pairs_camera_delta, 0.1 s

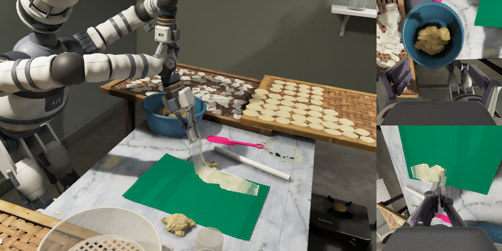R 15 30 1081, 37 90 25, -83 20 52, 2. L -85 -218 1267, -7 89 46, -37 40 -83, 120. Camera 1369, 7 -89 -46

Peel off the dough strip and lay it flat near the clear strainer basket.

R: position x=+28 y=-22 z=-26 rotation rx=-4.2 ry=+3.4 rz=-8.2 grip=-2 | L: position x=+0 y=+0 z=+0
